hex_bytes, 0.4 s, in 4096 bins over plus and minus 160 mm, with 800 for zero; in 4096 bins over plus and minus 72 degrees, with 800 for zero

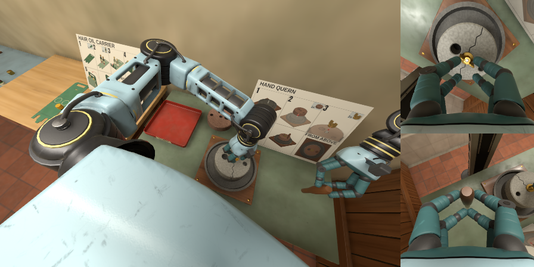R 360 414 66, -47 76 -44, -69 0 73, 20, tips 19 -18 130, 19 18 130, -19 6 126, -19 -6 126. L 138 489 190, 0 100 0, 96 0 30, 20, tips 19 18 131, 19 -18 131, -19 -18 131, -19 18 131. Base. Head 37 60. Camera 645, 0 86 50, 100 0 0

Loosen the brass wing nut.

8688097C47DB86A830F51800800800800800800800800800800800800800800800800800800D2F800800800800800800800800800800800800800800800800800
